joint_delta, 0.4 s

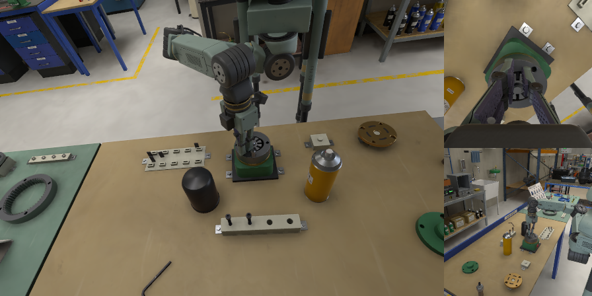R joints 72 111 -70 114 -63 99 -90, 621 -63 118, 0 0 -100, -67 -74 0, 12. Torso joints 554. Base. Camera 1030 45 600, -61 -26 -75, -22 96 -15

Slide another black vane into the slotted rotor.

R499504506494505505498501 B500500500
